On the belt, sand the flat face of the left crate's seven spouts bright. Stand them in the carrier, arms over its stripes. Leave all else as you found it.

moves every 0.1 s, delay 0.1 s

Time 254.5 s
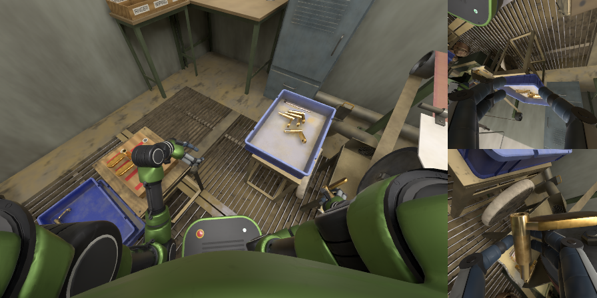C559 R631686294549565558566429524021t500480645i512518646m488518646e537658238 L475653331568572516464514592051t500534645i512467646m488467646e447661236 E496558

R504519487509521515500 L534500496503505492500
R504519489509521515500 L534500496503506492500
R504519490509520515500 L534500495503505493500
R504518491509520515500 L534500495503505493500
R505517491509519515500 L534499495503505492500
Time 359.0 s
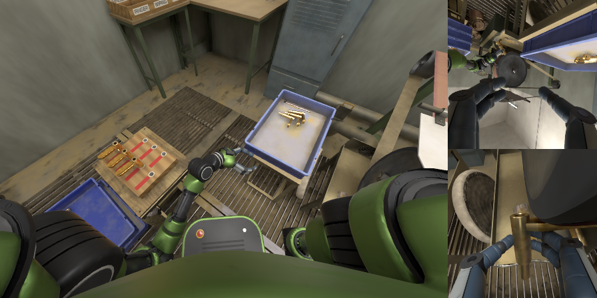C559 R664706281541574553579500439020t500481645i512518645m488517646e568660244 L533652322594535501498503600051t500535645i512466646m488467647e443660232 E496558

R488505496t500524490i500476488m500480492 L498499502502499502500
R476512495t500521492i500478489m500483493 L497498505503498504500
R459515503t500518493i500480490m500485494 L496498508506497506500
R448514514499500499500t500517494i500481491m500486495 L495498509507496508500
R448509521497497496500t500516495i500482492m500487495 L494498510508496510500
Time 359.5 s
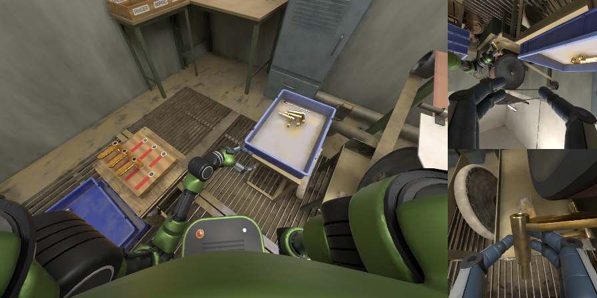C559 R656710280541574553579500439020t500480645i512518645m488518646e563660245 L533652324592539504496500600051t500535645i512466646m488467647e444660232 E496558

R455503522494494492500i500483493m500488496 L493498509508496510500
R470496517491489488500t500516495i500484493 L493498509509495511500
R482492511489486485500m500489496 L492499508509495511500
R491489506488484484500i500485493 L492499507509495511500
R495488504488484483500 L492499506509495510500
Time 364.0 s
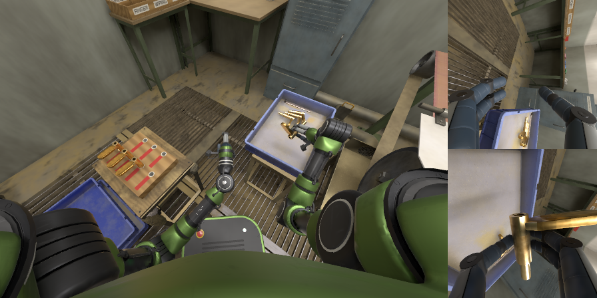C559 R593654366466561571434430528021t500480645i512518646m488518646e568657267 L501656354487541590519411543051t500535645i512466646m488467647e444661235 E496558

R445492545497474498500 L493495517508495511500
R443493545497475498500 L493494518508495511500
R441494544496476498500 L493494519508495511500
R439496543495477498500 L493494519508495511500
R437497540494477497500 L493493520508495511500
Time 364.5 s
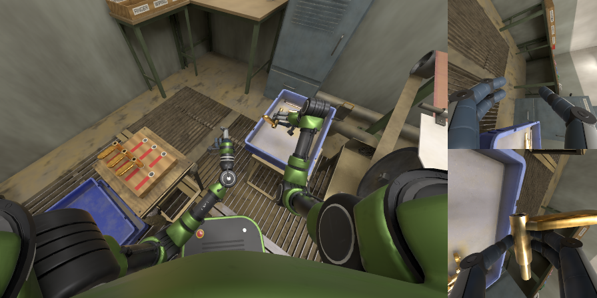C559 R571652384446565553426433507021t500480645i512518646m488518646e569651284 L498654361476528593529411534051t500535645i512466646m488467647e448661239 E496558

R435498538493478497500 L493493520508495511500
R433498535493478496500 L492492521508495511500
R431499533492479496500 L493492521507496511500
R430500529491480496500 L493492519506496510500
R428500525490480495500 L494493516505497509500
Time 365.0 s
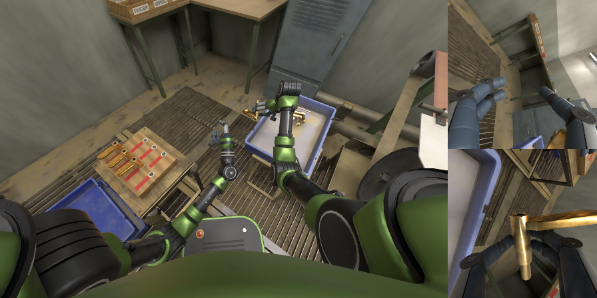C559 R546653398437572529423437491021t500480645i512518646m488518646e562641301 L496651369467514593540413528051t500535645i512466646m488467647e453660244 E496558

R427500519489480494500 L496495511
R426501514488481493500
R426501507487481491500 L499498501501499501500
R426501501487482490500
R428500494487482489500
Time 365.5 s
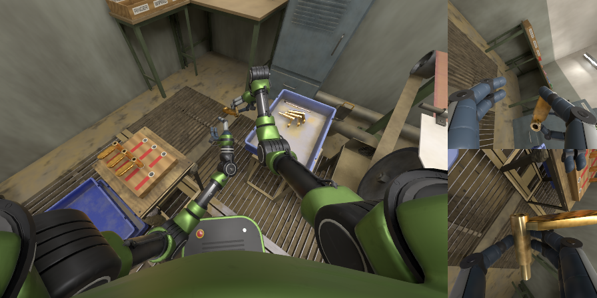C559 R518655404440580500422441481021t500480645i512518646m488518646e549626317 L494649373464509593545415526051t500535645i512466646m488467647e455660247 E496558

R432500487487482488500 L500499499
R443499483488484489500
R455498482490487490500
R472498486494492493500
R485497491497495496500
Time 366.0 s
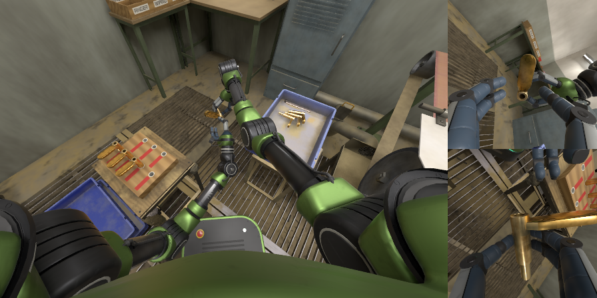C559 R495656399455586475419449472021t500480645i512518646m488518646e533607325 L495649373463509593545415526051t500535645i512466646m488467647e455660247 E496558

R495498496
R499497498499499500500
hold
hold
hold
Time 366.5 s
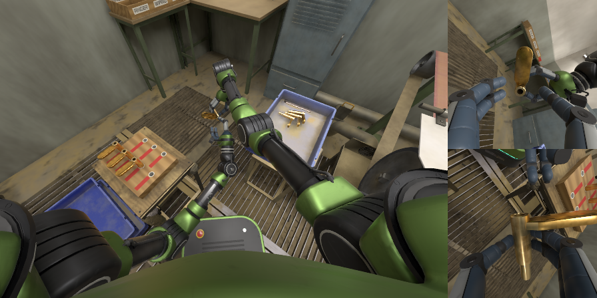C559 R493655398458586472418450471021t500480645i512518646m488518646e529604326 L495649373463509593545415526051t500535645i512466646m488467647e455660248 E496558

hold
R500498499
hold
hold
hold
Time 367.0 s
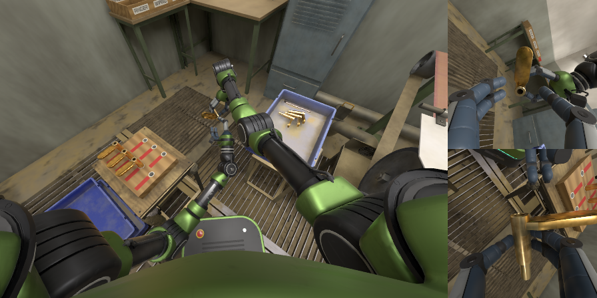C559 R493656398458586472418450471021t500480645i512518646m488518646e530603326 L495649373463509593545415526051t500535645i512466646m488467647e455660248 E496558

hold
hold
hold
hold
hold
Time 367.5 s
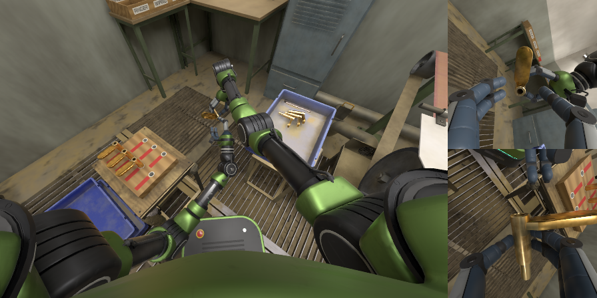C559 R493656398458586472418450471021t500480645i512518646m488518646e529603326 L495649373463509593545415526051t500535645i512466646m488467647e455660248 E496558

hold
hold
hold
Ri500488496m500488495
hold
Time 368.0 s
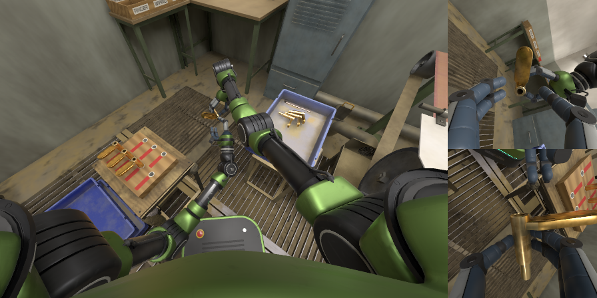C559 R493656398458586472418450471021t500480645i512518646m488518646e529603326 L495649373463509593545415526051t500535645i512466646m488467647e455660248 E496558

hold
B501498505
B504494516
B508489532
B511485547
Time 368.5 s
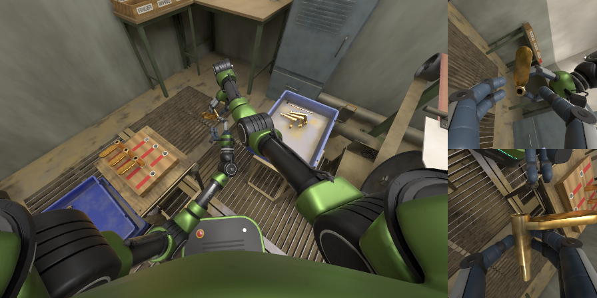C559 R492655399458586472419450470021t500480645i512519646m488519646e530603327 L494649373462508592545414526051t500535645i512466646m488467647e455660248 E496558

B514481559
B517478568
L500499499 B518476574
B519476576
B518476575
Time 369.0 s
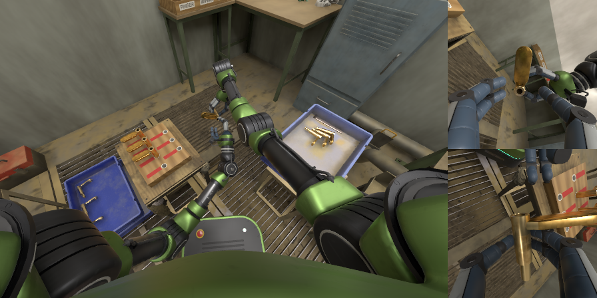C558 R483651404458586471419450469021t500481645i512519646m488519646e524598332 L486645379461509592544415527051t500535645i512466646m488467647e449655253 E496558

B517477571
B515480563
B513483551
B509488538
B505492523
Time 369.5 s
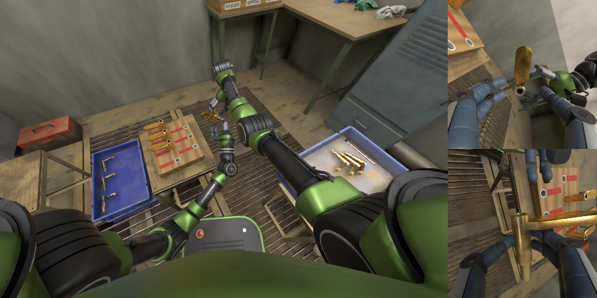C559 R483653398458586472418450470021t500481645i512519646m488519646e521600326 L485647373462509592545415526051t500535645i512466646m488467647e447657247 E496558

hold
hold
hold
hold
hold
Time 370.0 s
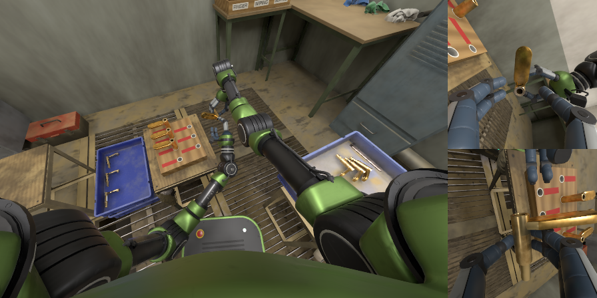C560 R486659400458586472418450471021t500481645i512519646m488519646e523607328 L488653374463508592545414526051t500535645i512466646m488467647e449663249 E496558

hold
hold
L498501507500500501500
L495503515499499502500
L492504524
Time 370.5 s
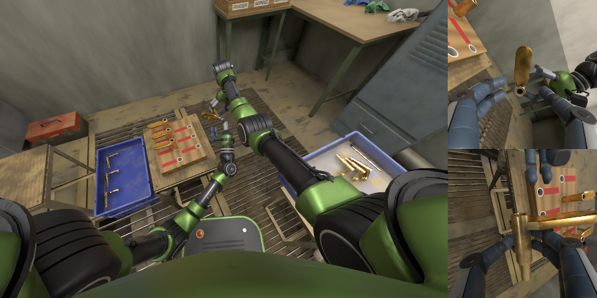C560 R486659399458586472418450471021t500481645i512519646m488519646e523607328 L488653375463508592545415526051t500535645i512466646m488467647e450663249 E496558

L489504529
L488503529
L489502526
L492502520
L494500513
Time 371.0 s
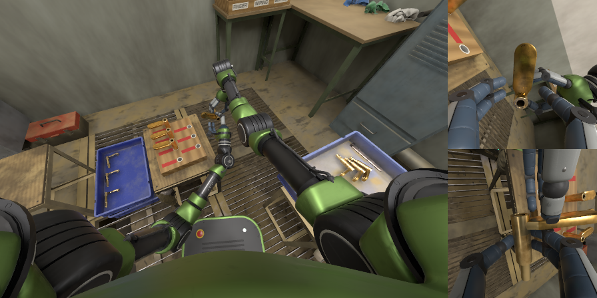C560 R486659399458586472418450471021t500481645i512519646m488519646e523607328 L484655386462509592546416527051t500535645i512466646m488467647e452662255 E496558

L497500507
hold
hold
hold
hold
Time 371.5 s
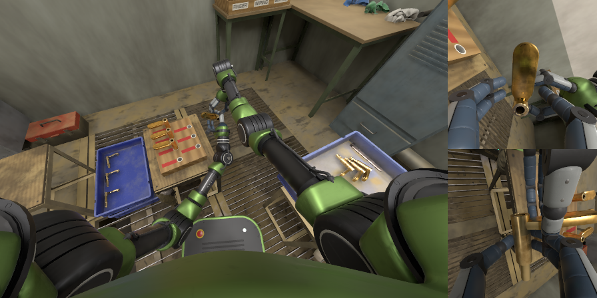C560 R486659399458586472418450471021t500481645i512519646m488519646e523607328 L483655388462509592546416527051t500535645i512466646m488467647e453662257 E496558

Lt500495500i500505500m500505500
hold
Lt500495500m500505500
Lt500495500i500504500m500505500
Lt500495500i500505500m500505500
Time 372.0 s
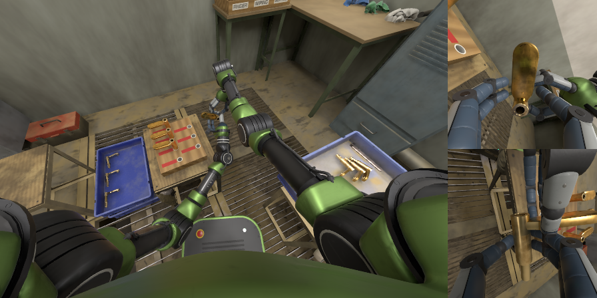C560 R486659399458586472418450471021t500481645i512519646m488519646e523607328 L483655388462509592546416527041t500530645i512471646m488471647e453662257 E496558

Lt500495500m500505500
Lt500495500i500504500m500505500
Lt500495500i500504500m500505500
Lt500499500i500499500m500501500
Lt500488496i500509498m500509497
